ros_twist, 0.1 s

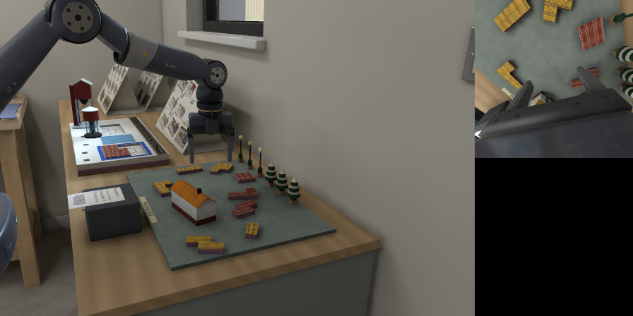R 652 105 99, 0 0 -100, 98 -21 0, 91. Base. Camera 317 -851 452, 37 87 -33, 92 -39 1

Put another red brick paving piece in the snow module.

twist: {linear: {x: 0.133, y: -0.222, z: -0.065}, angular: {x: -0.05, y: -0.06, z: -0.13}}
gripper: {position: 0.091}
cmd_vel: {linear: {x: 0.000, y: 0.000}, angular: {z: 0.00}}
